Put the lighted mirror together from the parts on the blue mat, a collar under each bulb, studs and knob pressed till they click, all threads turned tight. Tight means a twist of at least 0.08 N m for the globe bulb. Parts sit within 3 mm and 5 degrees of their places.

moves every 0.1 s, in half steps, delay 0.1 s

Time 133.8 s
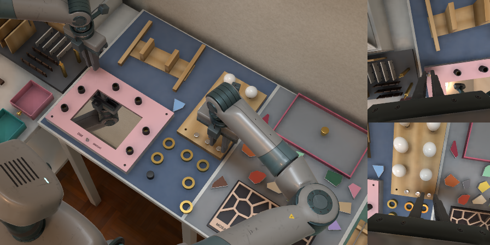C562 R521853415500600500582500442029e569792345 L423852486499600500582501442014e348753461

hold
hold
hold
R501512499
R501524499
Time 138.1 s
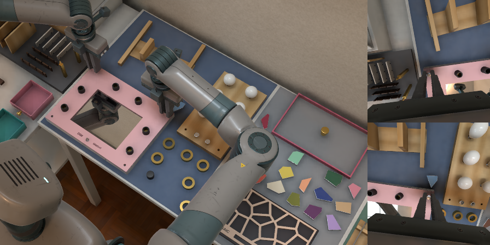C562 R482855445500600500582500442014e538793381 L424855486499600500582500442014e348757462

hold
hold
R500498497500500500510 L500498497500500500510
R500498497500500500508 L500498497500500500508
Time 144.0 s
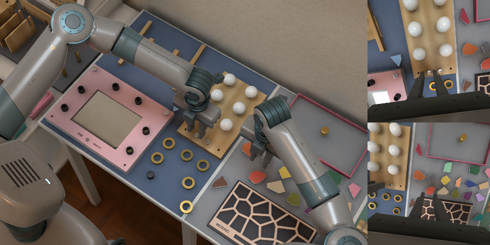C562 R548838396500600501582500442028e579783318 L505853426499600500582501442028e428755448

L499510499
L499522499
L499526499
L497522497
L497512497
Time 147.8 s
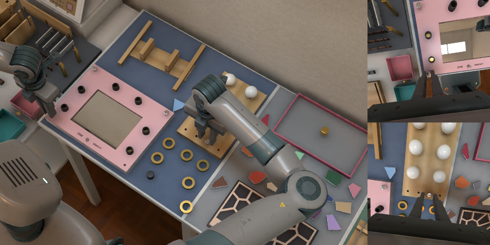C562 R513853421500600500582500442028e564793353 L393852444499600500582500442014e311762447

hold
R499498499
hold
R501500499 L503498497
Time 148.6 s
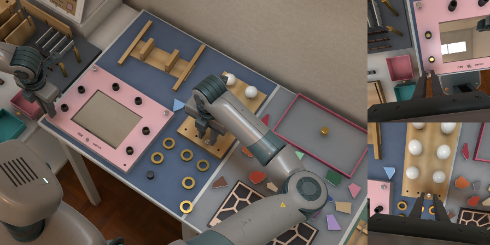C562 R513853421500600501582500442028e564793353 L393852444499600500582501442014e312762447

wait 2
R501510496
R501522496
R501526496
R500522497
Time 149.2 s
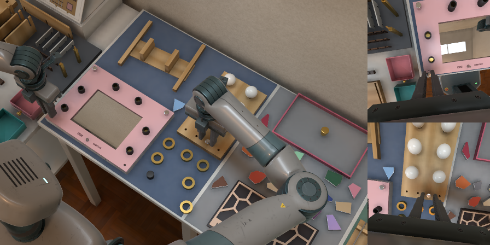C562 R513855420500600500582500442028e564795352 L393852444499600500582501442014e312762447

R500512497
hold
hold
R501498499500500500479
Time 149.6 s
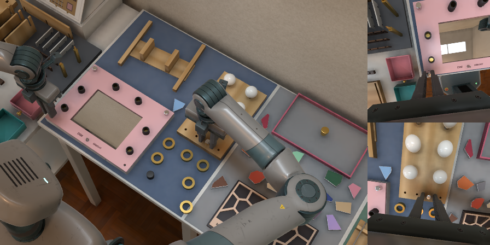C562 R513858420500600501582500442028e564796352 L393852444499600500582501442014e312762447

hold
hold
R500498497
R500492497
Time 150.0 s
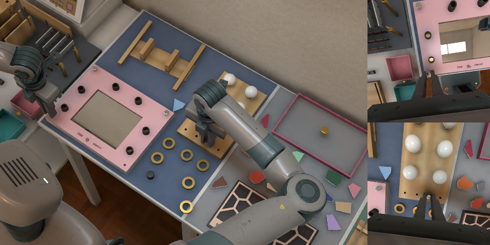C562 R513858421500600500582500442014e564796352 L393852444499600500582501442014e312762447

R498460496
R491428495
R457424485e493462523
R418444472e481470539
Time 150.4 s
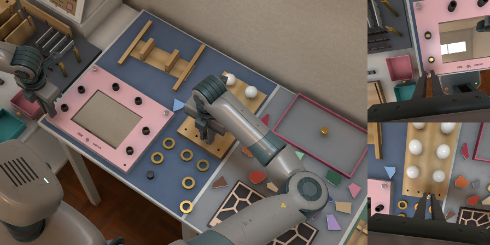C562 R512850420500600501582500442014e564793353 L393852444499600500582501442014e312762447

R388472464e467490551
R377494460
R375504460
R373510459
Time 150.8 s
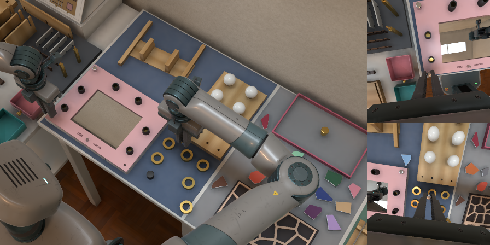C562 R492845414501600501582500442014e559790361 L393852444499600500582501442014e312763447

R373508459e439498569
R373510459e433482572
R375510460e429486571
R380514460
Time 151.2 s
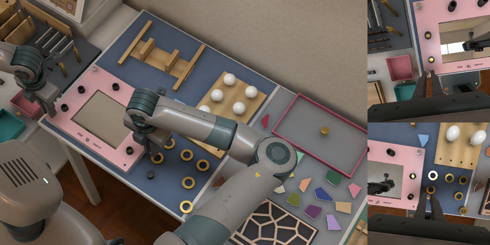C562 R469847407501600501582500442014e548790373 L393852444499600500582501442014e312762448

R403520467
R432524477
R464516486
R485508492
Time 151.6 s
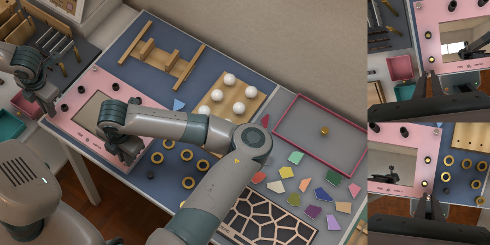C562 R453851402501600500582500442014e536792383 L393852444499600500582501442014e312762448

hold
hold
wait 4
R503498497
hold
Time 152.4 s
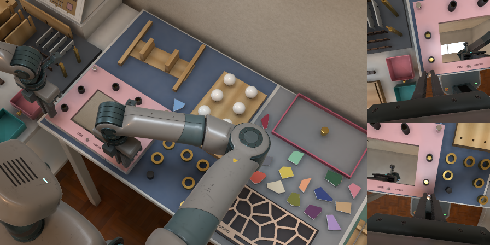C562 R452852402500600500582500442014e534793384 L393852444499600500582501442014e312762448

hold
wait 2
L501500499
R499502499 L501502499
R499506499 L501504499
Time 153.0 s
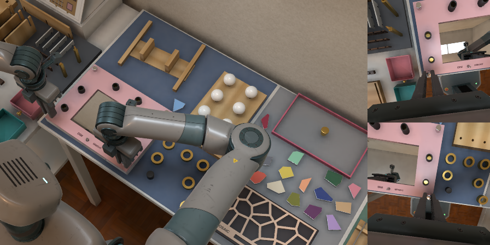C562 R452852402500600500582500442014e534793384 L393852444499600500582501442014e312762448

R500510500 L501506499
R501510499 L503508497
R501510499 L503508497
R500510497 L500508497
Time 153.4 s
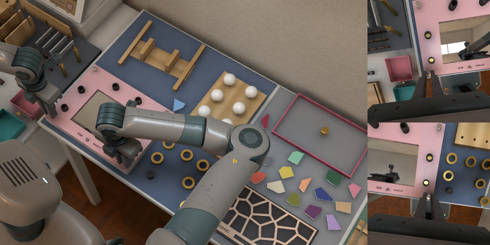C562 R452854402500600500582500442014e534794384 L394853444499600500582501442014e312763448

R500510497 L500508497
L500508497
L501508499
R501500499
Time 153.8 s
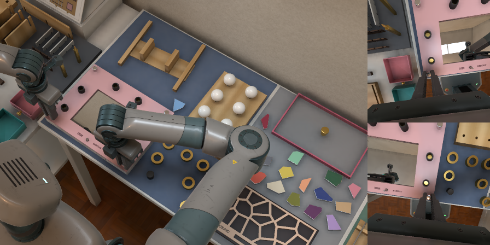C562 R452855402500600500582500442014e534795384 L394855444499600500582501442014e313764448

hold
hold
R500498497500500500510 L501500499500500500510
R500498497500500500508 L501500499500500500508
hold
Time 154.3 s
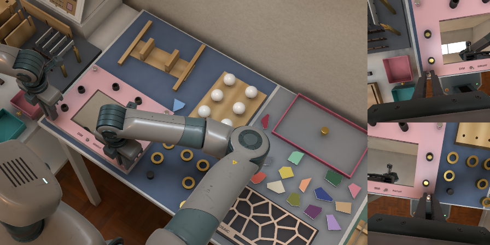C562 R452856402500600500582500442025e534795384 L394856444499600500582501442024e313764449

L500498497
R500492497 L500490497
R500480497 L500478497
R501476499 L500474497
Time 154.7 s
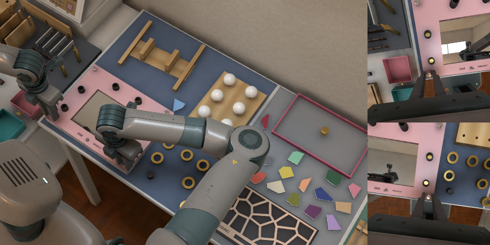C562 R452855402500600500582500442022e534795384 L394856444499600500582501442022e313764449

R501482499
hold
hold
R500498497500500500478 L501498499500500500478
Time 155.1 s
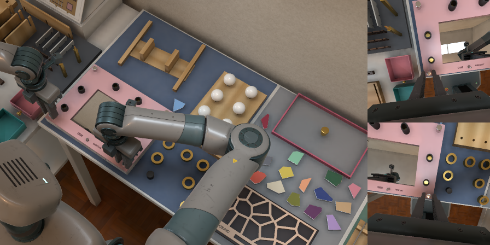C562 R452852402500600500582500442022e534793384 L394853444499600500582501442022e312763448

hold
hold
hold
R501500499
R501506499 L500504497
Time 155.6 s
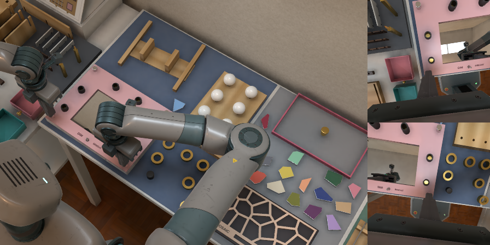C562 R452852402500600500582500442000e534793384 L394853444499600500582500442000e312763448

R501512496 L500510497
R501518496 L500516497
R500518497 L500518497
R500522497 L500522497
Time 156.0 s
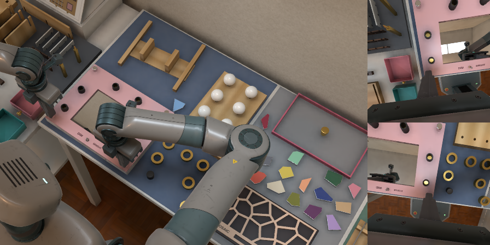C562 R452854402500600501582500442000e534794384 L394854444499600500582501442000e312763448

R501526499 L500524497500500500500
hold
hold
hold
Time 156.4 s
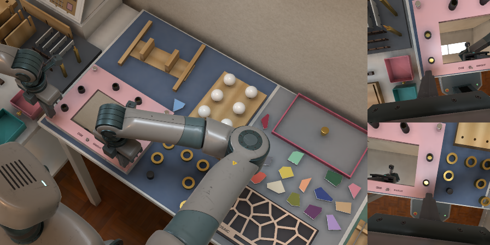C562 R452854402500600501582500442000e534794384 L394854444500600501582501442000e313764448

R500496497 L503488497
R504470496 L510456495e501476499
R521444489 L543436488e538458518
R543428479 L579436474e584448541
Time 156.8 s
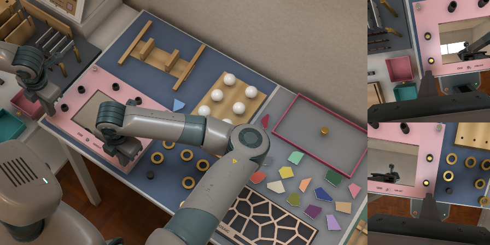C562 R452852403500600500582500442000e534794384 L395851444500600500582500442000e313763448

R568442469 L609462466e625452558
R584464466 L624488466e645464560
R594480464 L626504467e653474551
R597488463500500500540 L626506467499500499540
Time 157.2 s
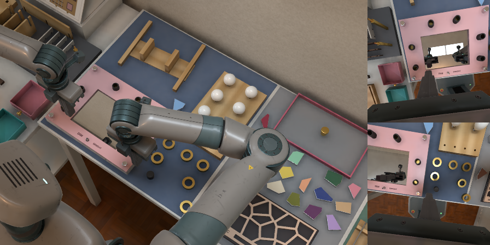C562 R465842398500600501582500442000e544787378 L414845439499600500582501442000e332754457

R596490462500500500540 L624506466500500497540
R596492462500500500540 L627506466500500497540
R596492462499500499512 L627506466501500499518
R596494462 L627508466e645502506
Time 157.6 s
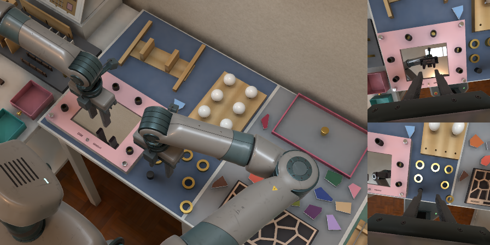C562 R482841391500600501582501442049e558785363 L436846433499600500582501442048e359752463

R596492462 L626508468e640502497
R596492462 L626508468e633506490
R594492464 L623506468e628512483
R593492465 L623508468e626516476
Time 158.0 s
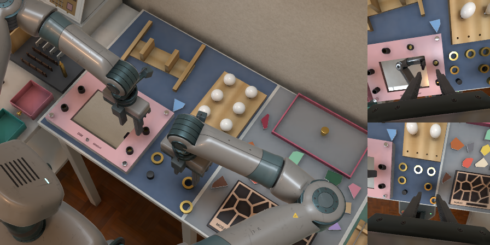C562 R502839384500600500582500442049e572784339 L462848427499600500582501442048e391752462

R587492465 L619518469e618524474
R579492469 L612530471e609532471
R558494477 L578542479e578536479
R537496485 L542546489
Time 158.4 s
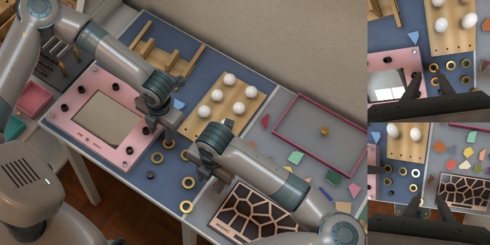C562 R515838379500600500582500442049e577782325 L481852422499600500582501442048e407755458

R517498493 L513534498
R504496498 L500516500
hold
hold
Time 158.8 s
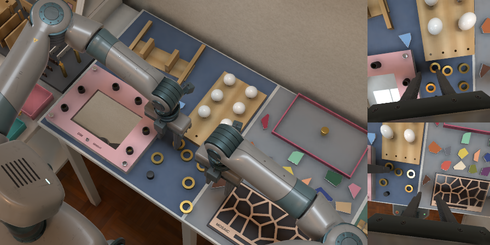C562 R519838378500600500582500442049e579782319 L484857421499600500582501442048e413760457

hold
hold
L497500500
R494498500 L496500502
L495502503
